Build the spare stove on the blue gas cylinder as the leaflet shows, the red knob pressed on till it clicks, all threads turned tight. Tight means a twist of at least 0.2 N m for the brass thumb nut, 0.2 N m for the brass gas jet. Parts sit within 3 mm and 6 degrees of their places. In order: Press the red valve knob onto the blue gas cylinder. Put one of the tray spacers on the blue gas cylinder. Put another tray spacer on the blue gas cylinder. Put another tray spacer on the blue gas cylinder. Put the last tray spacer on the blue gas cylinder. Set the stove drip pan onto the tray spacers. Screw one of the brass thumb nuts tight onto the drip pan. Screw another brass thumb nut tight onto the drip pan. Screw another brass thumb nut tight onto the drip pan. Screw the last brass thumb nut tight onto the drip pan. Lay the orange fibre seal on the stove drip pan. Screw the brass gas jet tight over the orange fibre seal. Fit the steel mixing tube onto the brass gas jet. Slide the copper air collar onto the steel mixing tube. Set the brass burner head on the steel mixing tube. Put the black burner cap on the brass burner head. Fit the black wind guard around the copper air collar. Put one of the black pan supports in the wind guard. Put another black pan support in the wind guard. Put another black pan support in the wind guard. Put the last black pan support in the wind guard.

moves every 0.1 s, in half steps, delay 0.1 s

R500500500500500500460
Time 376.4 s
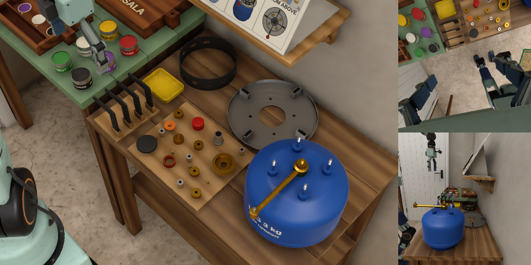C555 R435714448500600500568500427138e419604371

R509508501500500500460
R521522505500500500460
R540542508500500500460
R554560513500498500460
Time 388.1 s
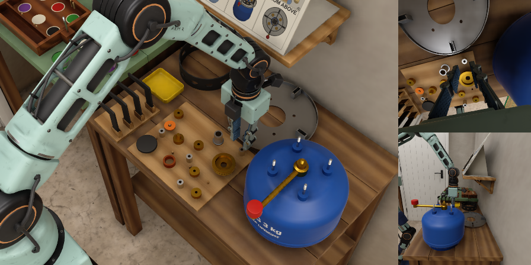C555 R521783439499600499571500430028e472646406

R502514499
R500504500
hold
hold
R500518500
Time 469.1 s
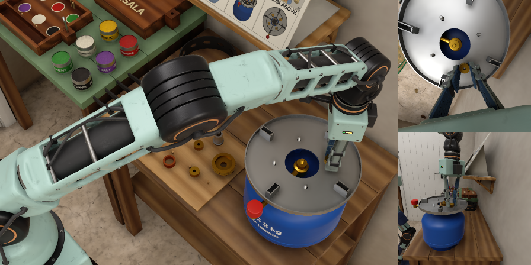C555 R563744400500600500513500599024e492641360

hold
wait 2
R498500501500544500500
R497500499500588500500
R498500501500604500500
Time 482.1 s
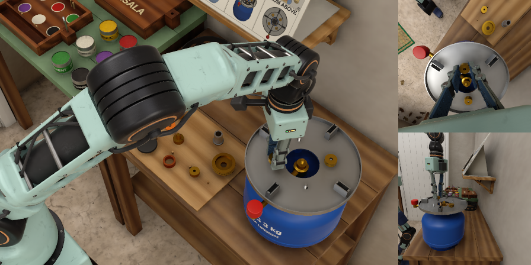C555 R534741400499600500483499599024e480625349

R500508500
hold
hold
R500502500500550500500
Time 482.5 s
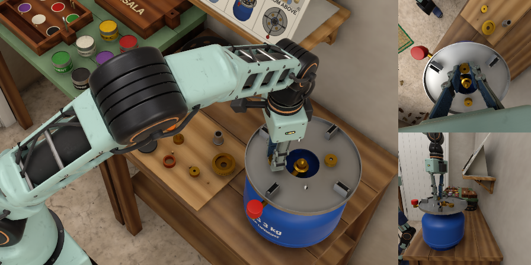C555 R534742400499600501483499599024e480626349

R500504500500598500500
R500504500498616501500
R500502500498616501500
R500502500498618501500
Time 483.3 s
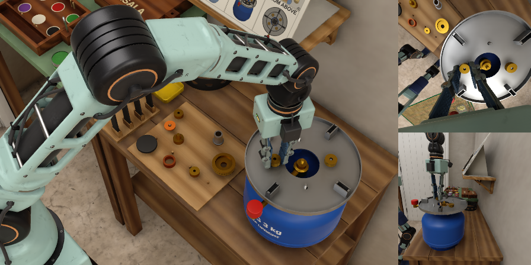C555 R534743400499600501599501515024e474621361

R500502500500618500500
R500502500500618500500
R500502500500616500500
R500502500500618500500
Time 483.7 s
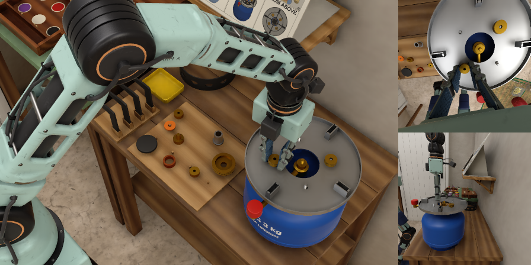C555 R534743400500600500574500433024e471620368

R500502500500620500500
R500502500500618500500
R500502500500618500500e492504524
R500502500501618502500
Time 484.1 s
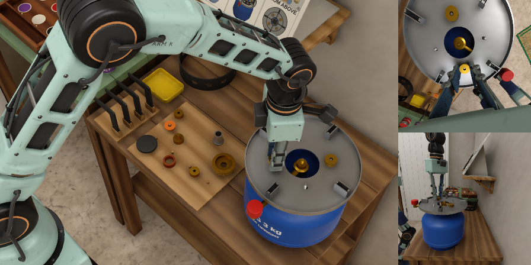C555 R534743400500600500482500402024e467620376

R500502500500616500500
R500502500500616500500
R500502500500616500500
R500502500500616500500
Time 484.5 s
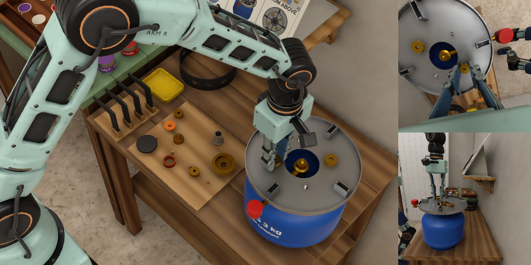C555 R534743400499600500418500442024e465621380

R500502500498618501500
R500502500498620501500
R500502500498618501500
R500502500500616500500
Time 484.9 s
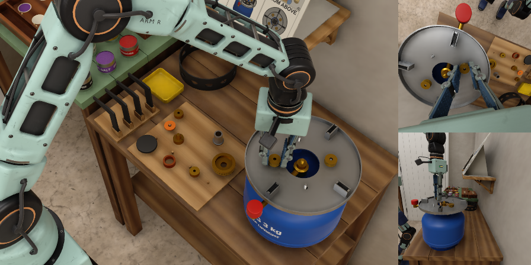C555 R534743400500600500404500528024e463623387

R500502500500610500510
R500502500498568501500
R500502500498522501500
hold
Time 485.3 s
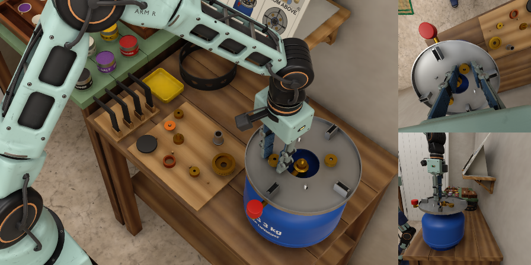C555 R535743400499600500439500580034e460625394

R500500500500492500500
R500500500500452500500
R500500500500410500500
R500500500502390499500
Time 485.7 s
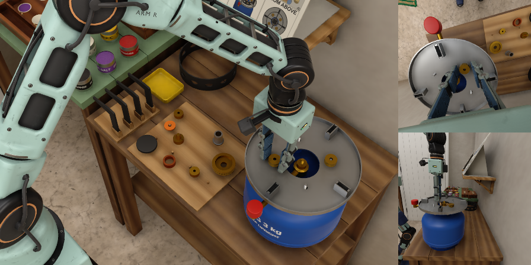C555 R534743400499600499422500563034e461625392

R500500500502384499500
R500500500500384500500
R500498500500386500500
R500500500500386500500
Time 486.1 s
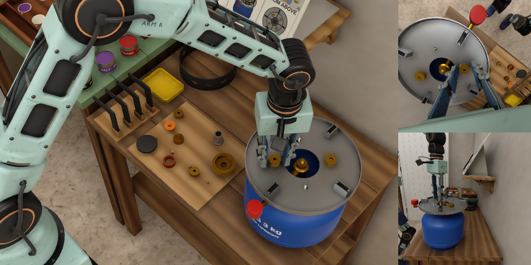C555 R534743400500600500402500482034e463622386

R500500500500388500500
R500500500500388500500
R500500500500388500500
R500500500500388500500
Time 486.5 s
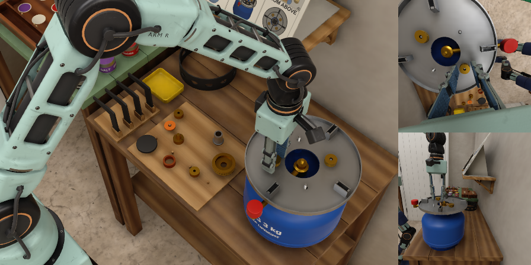C555 R534743400500600500449500414034e466621379

R500500500500386500500
R500500500501388502500
R500500500501388502500
R500500500500386500500
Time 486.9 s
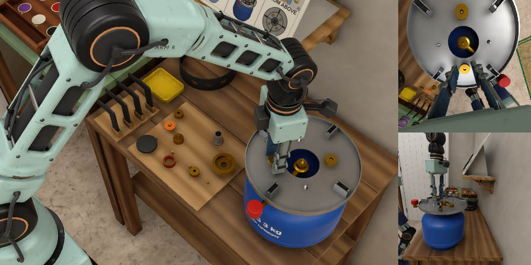C555 R534743400499600500532500405034e469620373

R500500500500388500500e515500466
R500500500500386500500
R502502499500388500500
R500502500500386500500
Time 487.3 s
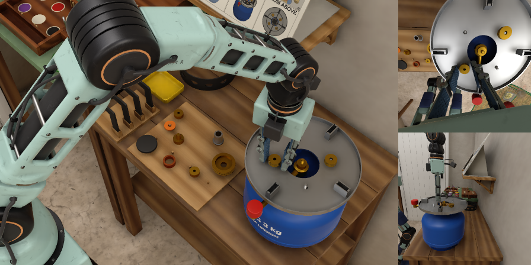C555 R534743400499600500596501472034e473621365

R500500500500386500500
R499498498500388500500
R500500500500388500500
R500502500500388500500
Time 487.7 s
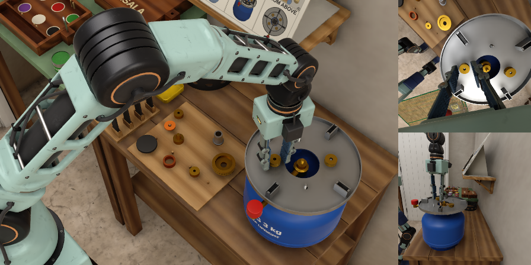C555 R534743400500600500583500555034e476622358

R500500500501388502500
R500500500500386500500
R500500500500396500466
R500500500500436500500
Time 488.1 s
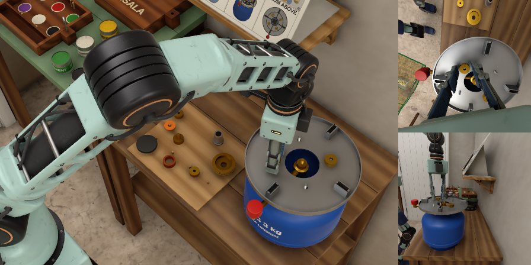C555 R534743400499600500524500597034e478624353

R500500500500478500500
hold
hold
hold
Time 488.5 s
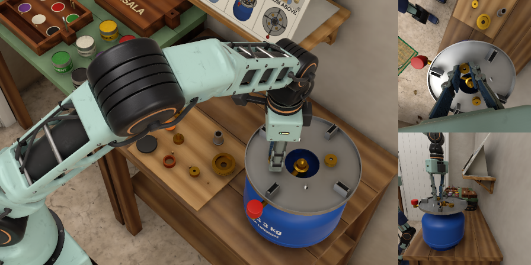C555 R534743400500600500505500600024e479625351

R500500500500510500500
R500500500500550500500
R498500501500594500500
R498500501500614500500
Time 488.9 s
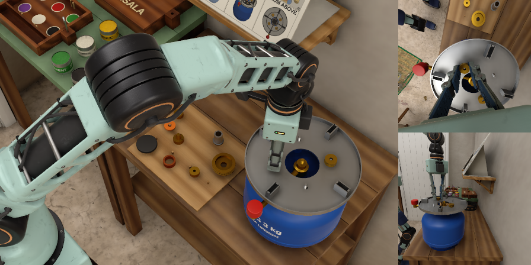C555 R534743400499600500531500595024e479624353

R498500501500618500500
R498500501500616500500
R498500501500618500500
R500500500500618500500
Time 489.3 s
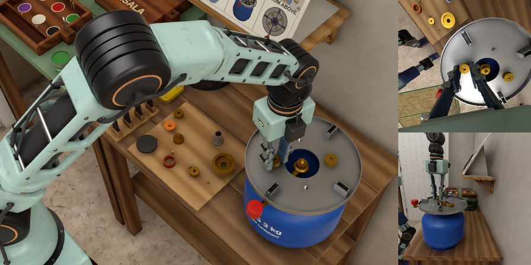C555 R534743400499600500593501536024e475622359

R501500502500616500500
R501500502500618500500
R501500502500616500500
R501500502500618500500e488498524
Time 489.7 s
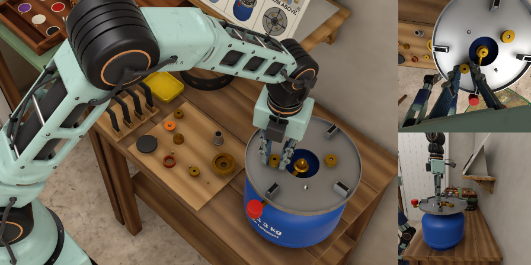C555 R534743400499600500587501451024e472621366

R501500502500618500500
R501500502500618500500
R501500502500616500500
R502500499500618500500
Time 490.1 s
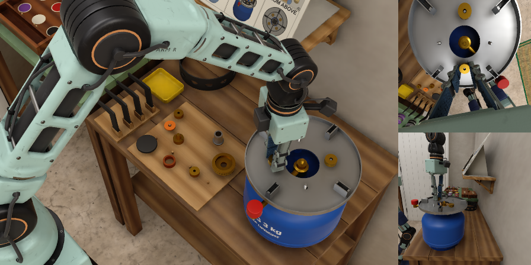C555 R534743400499600500516500401024e469620372

R502500499500618500500
R502500499500616500500
R502500499498618501500
R502500499498618501500
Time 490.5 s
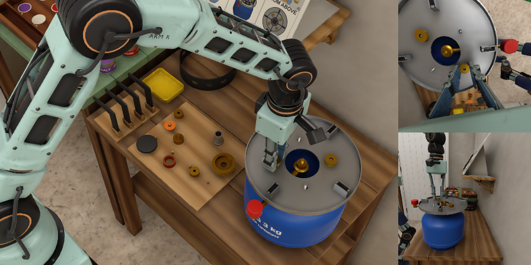C555 R534743400499600501433500426024e466621379

R500500500497616499500
R500500500497616499500
R499500498500618500500
R499500498500620500500
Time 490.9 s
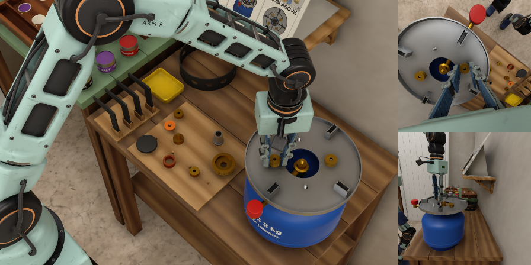C555 R534743400499600500400499505024e463622386

R499500498498610501500
R499500498498566501500
R499500498498524501500
hold
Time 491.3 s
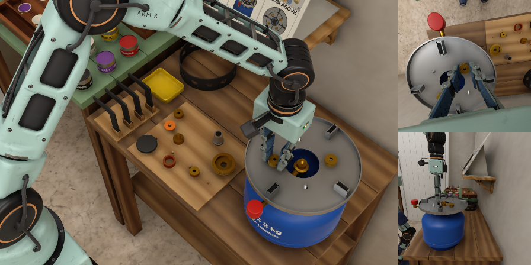C555 R535743400499600500423500564024e461624392

R499500498500500500500
hold
R499500498500500500510
hold
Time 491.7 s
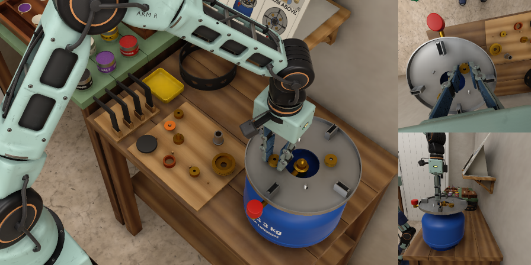C555 R535743400500600500423500564025e461624392

hold
hold
R499500503500492500500
R499500503500450500500
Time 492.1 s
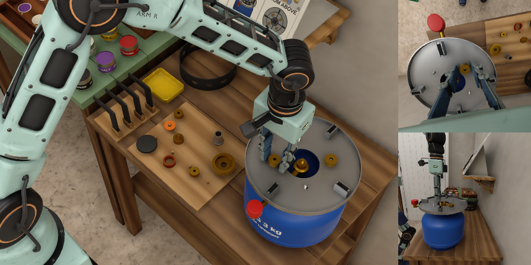C555 R534743400499600500422500563034e461624392

R500500500500406500500
R502500499500386500500
R502500499500382500500
R500500500500382500500
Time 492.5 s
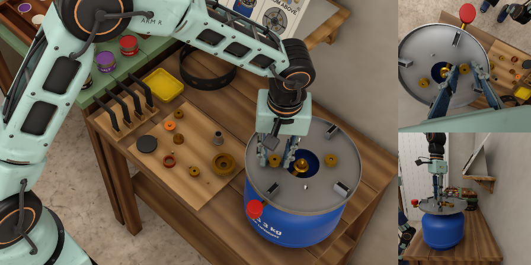C555 R534743400499600499400499499034e463623387

R498500501502384499500
R500500500502384499500
R500500500500384500500
R500500500500382500500
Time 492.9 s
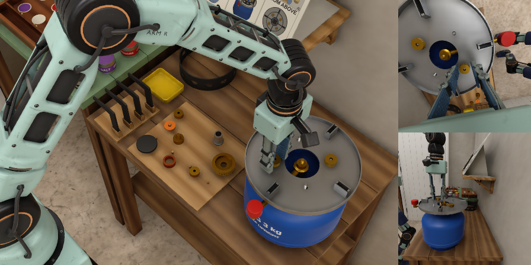C555 R534743400500600500438500422034e465621380

R500500500500382500500
R500500500500380500500e518498463
R500500500500382500500
R500500500500384500500
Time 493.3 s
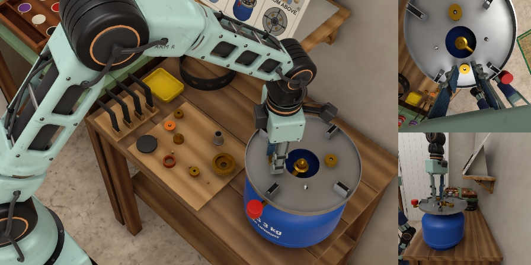C555 R534743400500600500532500405034e469620372

R500500500500382500500
R500500500500380500500
R500500500500382500500
R500500500498382501500
